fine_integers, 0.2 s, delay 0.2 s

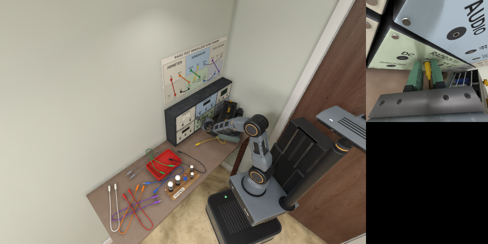R 208 -520 109, -8 -94 -34, -52 -25 82, 20. Base. Camera 688 397 1039, -23 -69 -68, -95 31 1
20763,-51984,10881,18350,-5766,2945,2025,0,0,0

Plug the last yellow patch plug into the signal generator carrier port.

20921,-51452,11205,18343,-5743,2973,4154,-17,0,-2
